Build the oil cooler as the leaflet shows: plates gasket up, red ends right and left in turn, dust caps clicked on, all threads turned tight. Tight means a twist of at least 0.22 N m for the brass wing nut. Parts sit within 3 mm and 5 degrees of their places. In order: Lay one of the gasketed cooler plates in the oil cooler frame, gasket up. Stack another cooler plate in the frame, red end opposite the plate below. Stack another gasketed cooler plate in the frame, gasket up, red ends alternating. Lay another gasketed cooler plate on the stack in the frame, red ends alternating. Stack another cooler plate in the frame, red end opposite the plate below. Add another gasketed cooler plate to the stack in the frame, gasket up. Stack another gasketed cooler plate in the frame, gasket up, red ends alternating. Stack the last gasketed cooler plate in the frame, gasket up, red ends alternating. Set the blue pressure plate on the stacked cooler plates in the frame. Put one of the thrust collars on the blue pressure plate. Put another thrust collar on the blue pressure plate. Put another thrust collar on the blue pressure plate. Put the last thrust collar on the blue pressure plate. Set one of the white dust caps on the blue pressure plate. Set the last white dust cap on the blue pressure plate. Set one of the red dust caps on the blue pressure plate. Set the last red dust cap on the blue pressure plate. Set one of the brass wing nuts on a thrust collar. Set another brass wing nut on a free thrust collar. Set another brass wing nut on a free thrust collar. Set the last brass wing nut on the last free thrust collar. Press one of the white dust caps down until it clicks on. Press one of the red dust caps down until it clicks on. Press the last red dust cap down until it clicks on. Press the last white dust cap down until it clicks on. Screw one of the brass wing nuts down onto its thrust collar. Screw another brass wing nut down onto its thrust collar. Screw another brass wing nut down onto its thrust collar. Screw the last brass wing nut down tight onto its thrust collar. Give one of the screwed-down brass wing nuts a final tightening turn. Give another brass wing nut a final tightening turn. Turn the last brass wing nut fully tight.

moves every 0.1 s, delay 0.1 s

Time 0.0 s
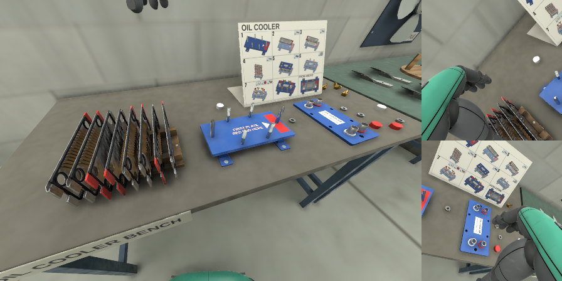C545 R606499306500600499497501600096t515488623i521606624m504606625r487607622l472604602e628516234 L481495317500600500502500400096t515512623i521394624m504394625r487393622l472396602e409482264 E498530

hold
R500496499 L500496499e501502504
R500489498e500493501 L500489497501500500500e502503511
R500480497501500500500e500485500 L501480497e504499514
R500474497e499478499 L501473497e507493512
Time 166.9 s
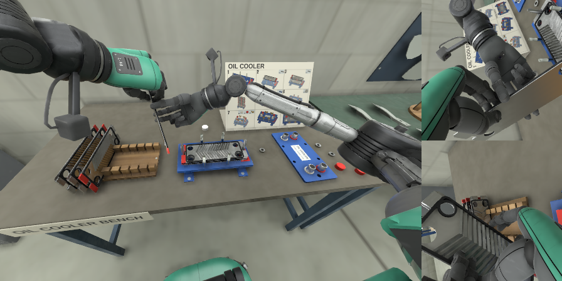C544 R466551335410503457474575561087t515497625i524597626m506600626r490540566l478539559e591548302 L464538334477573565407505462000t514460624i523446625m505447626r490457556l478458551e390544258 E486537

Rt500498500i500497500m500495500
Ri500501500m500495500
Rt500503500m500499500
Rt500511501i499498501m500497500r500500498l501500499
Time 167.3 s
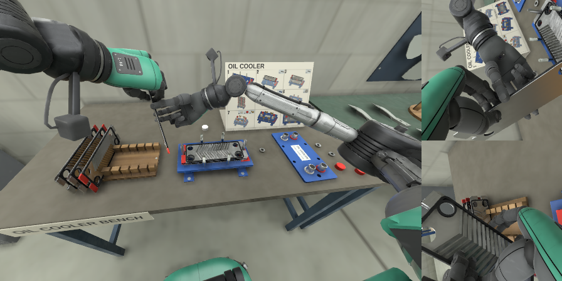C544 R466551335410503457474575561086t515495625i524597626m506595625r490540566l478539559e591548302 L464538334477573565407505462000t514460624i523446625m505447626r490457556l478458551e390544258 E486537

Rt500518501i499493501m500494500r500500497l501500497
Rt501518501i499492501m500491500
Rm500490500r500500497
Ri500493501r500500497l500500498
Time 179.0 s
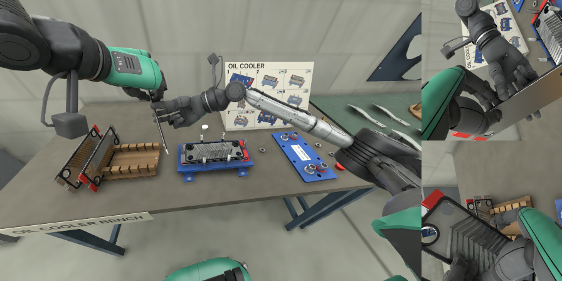C544 R465551334409498458470574561096t515490623i524603625m506603626r490541566l478539560e590552301 L464537334477573564407504463000t516460624i524446626m507446625r490457556l478458551e391545259 E486537

Rt500506501i500495500m500496500
Ri500495500
Ri500495500m500496500
Ri500495500m500496500
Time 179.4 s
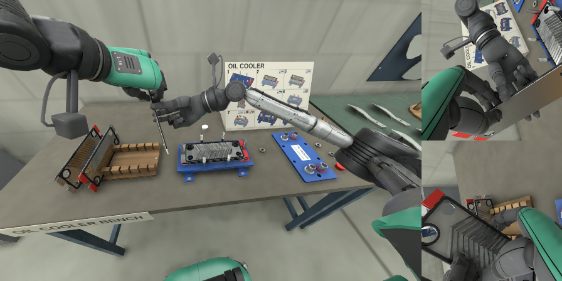C544 R465551334409498458470574561088t515495624i524597625m506599626r490541566l478539560e590552301 L464537334477573564407504463000t516460624i524446626m507446625r490457556l478458551e391545259 E486537

Ri500499500m500496500
Rt500496499m500496499
Ri500501500m500495500
Rt500502500i500497500m500499500
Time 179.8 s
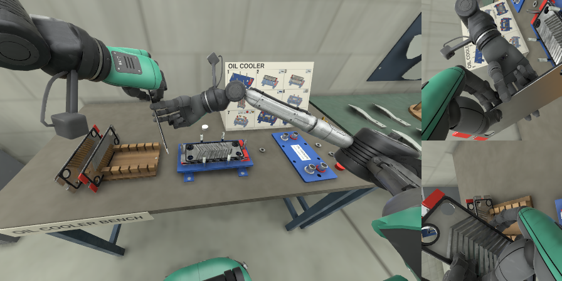C544 R465551334409498458470574561088t515493624i524597625m506596625r490541566l478539560e590552301 L464537334477573564407504463000t516460624i524446626m507446625r490457556l478458551e391545259 E486537

Rt500511502i499494501m500497500r500500498l501500498
Rt501518502i499491501m500493500r500500497
Rt501517502i499490501m500492500l501500497
Rt501517501i500489501m500491500r500500497
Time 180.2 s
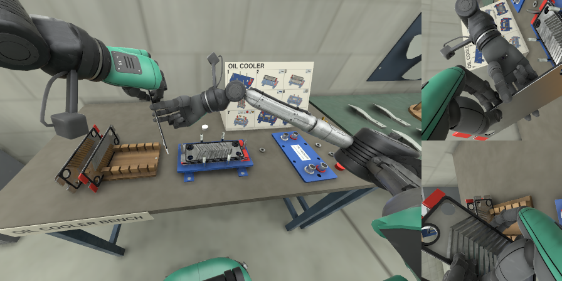C544 R465551334409498458470574561081t515498625i524595625m506595625r490541563l479539557e590552301 L464537334477573564407504463000t516460624i524446626m507446625r490457556l478458551e391545259 E486537

Rr500500497l500500498
Rt500516501l500500498 Lt502484494i497509496
Rr500500497l500500498
Rl501501498
hold
Rr500501497l500501498
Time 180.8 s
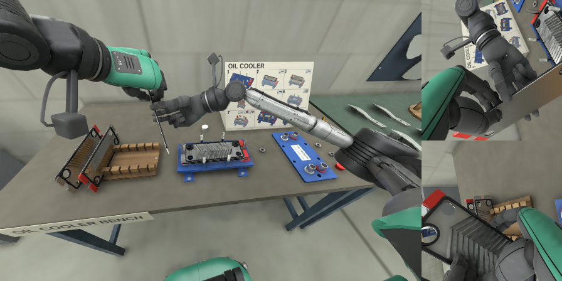C544 R465551334409498458470574561081t515498625i524594625m506594625r490541559l479540554e590552301 L464537334477573564407504463000t516460624i523446625m507446625r490457556l478458551e391545259 E486537

hold
hold
Rr499501499l500501498 Lt501492497i499505498m499504498
L500500500t499500500i500501500m500501500
Lt500501500i500499500m500499500
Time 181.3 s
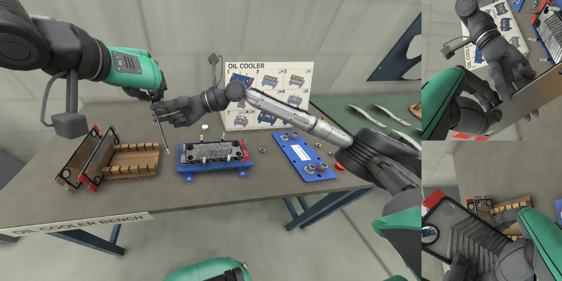C544 R465551334409498458470574561081t515499625i524594625m506594625r490542556l478541551e590552301 L464537334477573564407504463000t516461624i524446625m506446625r490457556l478458551e391545259 E486537

Rr500501499 Lt500501500i500498500m500498500
Lt500501500i500498500m500497500
Lt500502500i500497500m500497500
Lt500508500i500493500m500492500r500502504l500502503
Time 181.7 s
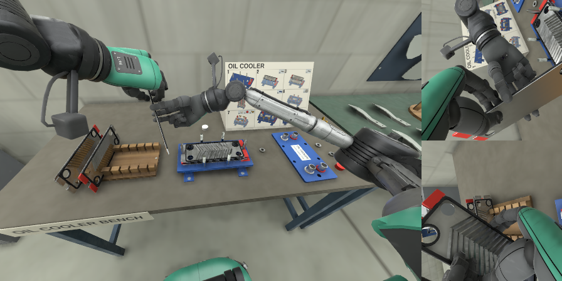C544 R465551334409498458470574561081t514499625i524594625m506595625r490543556l478542551e590552301 L464538334477573564407504463005t516463625i524443626m507443626r490457556l478458551e391545259 E486537

Lt500507500r500501504l500501503
Lm500495500r500502507l501502506
Ll501500504
Rt502516501i499490501 Lr500500504
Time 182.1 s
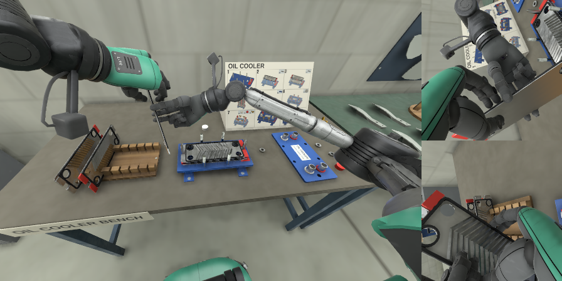C544 R465551334409498458470574561081t514499625i524594625m506595625r490543556l478542551e590552301 L464538334477573564407504463018t516470625i524437626m507437626r490459562l478460556e391545259 E486537

Lt499500500r500500502l500500502
Lr500500502
hold
L501497498r500500502l500500501
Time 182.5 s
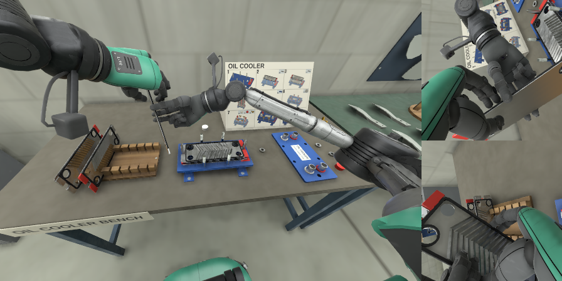C544 R465551334409498458470574561081t514499625i524594625m506595625r490543556l478542551e590552301 L464538334477573564407504463018t515470625i524437626m507437626r490459565l478460558e391545259 E486537

L503493495
L507486489r500501501
L510479484
R509501501505498494500 L498478477l501501501
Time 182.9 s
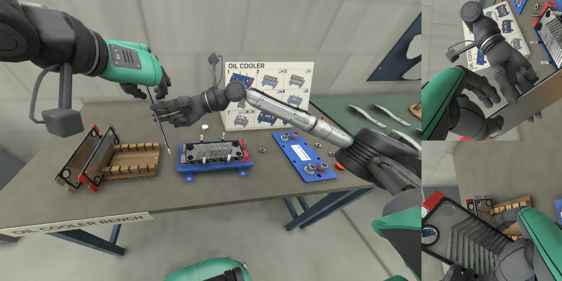C544 R465551334409498458470574561081t514499625i524594625m506595625r490543556l478542551e590552300 L466532330477573564407504463018t515470625i524437626m507437626r490460566l478460559e392542261 E486537

R524504502514495484500 L472483471499500499500
R534506503520492477500e514474499 L452497476495502498500m500501500
R537507503522491474500 L446514491489504497500
R536508503523491473500 L447528508483506496500t500499500i500501500
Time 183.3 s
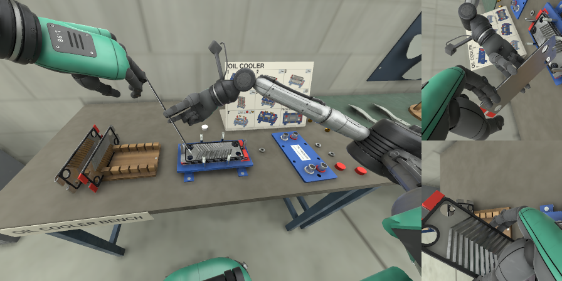C544 R478555336418534454483563576081t515499625i524594625m506594625r490543556l478542551e595544300 L451531321481578560406503465018t515470625i524437626m507437626r490460566l479461560e383542247 E486537

R535509504523492473500 L449537520479507494500
R533509504523492473500 L451541526477508494500t500498500m500501500
R529509502522491473500t503516502 L451543526477508494500t500499500i500501500
R526510500522491473500 L451542525478508494500t500499500m500501500
